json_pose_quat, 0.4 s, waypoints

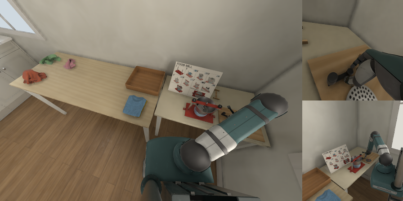R 413 -527 25, 27 6 -96, 19 -98 0, 20, tips 15 22 124, 15 71 125, 7 43 74. Base. Head 2 56. Camera 10 175 864, 55 2 -83, 3 -100 0
{"arm": {"position": [0.413, -0.527, 0.025], "rotation": [0.015, -0.986, -0.097, -0.138], "gripper": 0.020, "thumb": [0.015, 0.022, 0.124], "index": [0.015, 0.071, 0.125], "middle": [0.007, 0.043, 0.074]}, "base": [0.000, 0.000, 0.000], "head": [0.029, 0.984]}

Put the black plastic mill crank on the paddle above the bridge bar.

{"arm": {"position": [0.413, -0.527, 0.022], "gripper": 0.011, "thumb": [0.015, 0.028, 0.124], "index": [0.015, 0.064, 0.126]}, "head": [0.027, 0.984]}
